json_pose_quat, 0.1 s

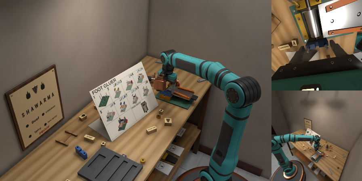R 522 -267 93, 0 0 -100, -100 0 0, 86. Base. Camera -43 1081 1110, 41 -70 -58, -86 -51 2
{"arm": {"position": [0.522, -0.267, 0.093], "rotation": [0.002, -0.707, 0.707, 0.001], "gripper": 0.086}, "base": [0.000, 0.000, 0.000]}

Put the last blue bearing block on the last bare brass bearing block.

{"arm": {"position": [0.522, -0.263, 0.127], "rotation": [0.001, -0.707, 0.707, 0.000]}}
